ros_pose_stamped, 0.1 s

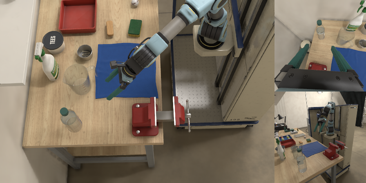R 543 -622 318, 20 -65 -73, -98 -12 -16, 80. Camera 1110 -425 1612, -39 -6 -92, 1 100 -6
pose: {position: {x: 0.5428, y: -0.6219, z: 0.3184}, orientation: {x: 0.676, y: -0.639, z: 0.318, w: 0.181}}
gripper: {position: 0.0800}

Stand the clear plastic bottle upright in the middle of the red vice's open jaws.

pose: {position: {x: 0.5563, y: -0.6833, z: 0.2998}, orientation: {x: 0.715, y: -0.567, z: 0.337, w: 0.232}}
